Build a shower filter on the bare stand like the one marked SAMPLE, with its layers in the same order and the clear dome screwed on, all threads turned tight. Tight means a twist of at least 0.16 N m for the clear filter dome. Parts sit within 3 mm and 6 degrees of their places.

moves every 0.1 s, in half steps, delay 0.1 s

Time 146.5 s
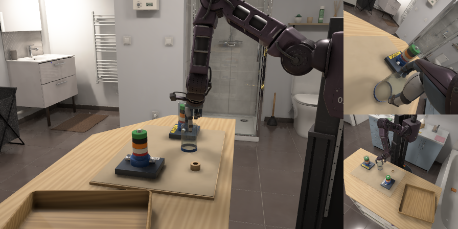C517 R515587510500600500498500600056t512504604i520572606m505572605r491534555l482533550e534481502

Rt502526497i499491500m500489498
Rr500500497
Rt502525496i499488499m500487498l501500498
Rr500500498
Rr500500498l501500498
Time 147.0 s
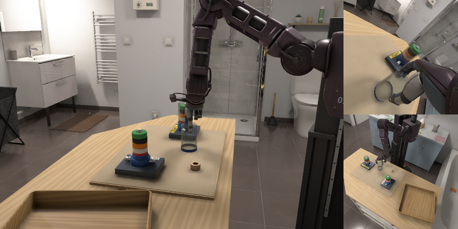C517 R515588510500600500498500600053t513507604i520572605m505572605r492534550l482533546e533482502

hold
Rr500500498l500500498
hold
Rr500501498l500500498
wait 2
R499480496500494500500
R495456493500488500500r500501499l500501499
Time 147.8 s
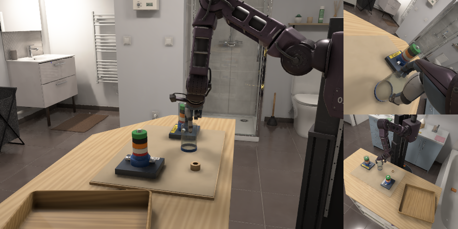C517 R515585509500600500495500600053t513507604i520572605m505572605r492534548l482533544e534480501

R484432480500480500500e532442477
R469422465500474500500
R452426448500472500500
R440432437500470500500e522480502
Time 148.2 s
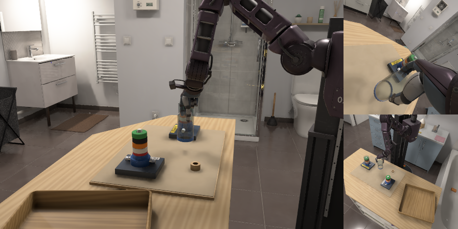C517 R509572503500600500480500598053t513507604i520572605m505572605r492535548l482534543e541469497

R436438432500470500500e514500525
R436440432500472500500e506510526
R436440434500472500500
R436440432500470500500
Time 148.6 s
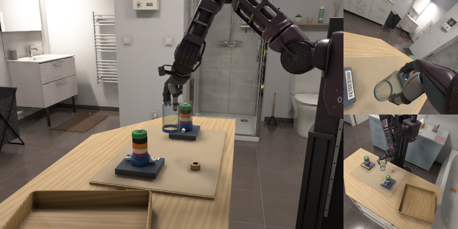C517 R495560490500600500460500592053t513507604i520572605m505572605r492535548l482534543e543469500

R435440431500470500500
R435440431500472500500
R439446435499472503500
R443456440499472503500
